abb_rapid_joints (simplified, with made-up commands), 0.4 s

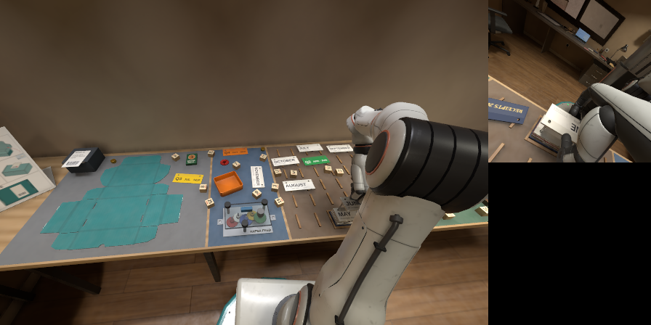R joints 23 18 99 -60 118 116, 411 -261 869, -2 -6 -100, -99 -10 2, 29, tips 23 32 156, 23 102 158, 9 64 89, -14 61 79, -31 59 72. Torso joints 362. Base. Camera 23 158 1433, 72 2 -69, 3 -100 0
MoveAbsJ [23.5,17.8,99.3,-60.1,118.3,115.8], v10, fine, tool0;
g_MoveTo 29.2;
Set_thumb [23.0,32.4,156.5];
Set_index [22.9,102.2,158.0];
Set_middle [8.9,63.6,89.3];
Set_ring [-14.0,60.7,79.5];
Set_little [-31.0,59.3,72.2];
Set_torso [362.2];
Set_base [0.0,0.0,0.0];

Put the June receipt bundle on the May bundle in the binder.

MoveAbsJ [23.3,18.3,99.9,-59.2,116.8,117.1], v30, fine, tool0;
g_MoveTo 14.0;
Set_thumb [22.7,40.4,153.7];
Set_index [23.6,95.7,155.9];
Set_middle [8.9,63.6,89.6];
Set_ring [-14.3,60.7,79.5];
Set_little [-30.4,59.3,72.1];
